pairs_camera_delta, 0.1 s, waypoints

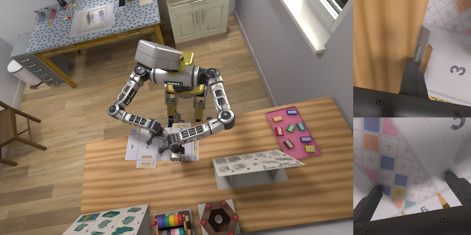R -94 141 1259, 16 43 89, -91 -28 30, 110. L 15 243 1145, 15 59 80, 8 -81 58, 0. Base. Camera 1178, -16 -43 -89

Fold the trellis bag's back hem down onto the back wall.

R: position x=+1 y=+3 z=+5 rotation rx=+0.3 ry=+0.1 rz=+0.5 grip=+1 | L: position x=+4 y=-12 z=+33 rotation rx=+0.4 ry=+0.0 rz=+0.0 | base forward=+0 left=+0 turn_left=+0.0
